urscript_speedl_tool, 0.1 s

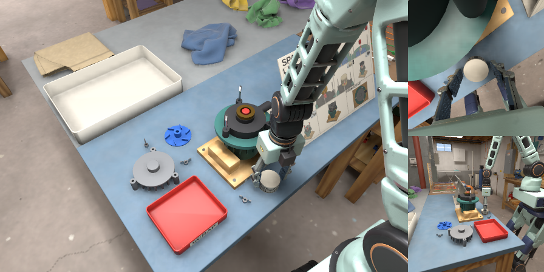R 168 686 425, 0 100 1, 96 0 29, 72. Base. Camera 724, -2 76 65, 100 3 0

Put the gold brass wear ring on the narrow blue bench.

speedl(in_tool([-0.004, -0.006, -0.138, 0.00, 0.00, 0.00]), a=5)
rq_move(121)
set_base([0.000, 0.000, 0.00])
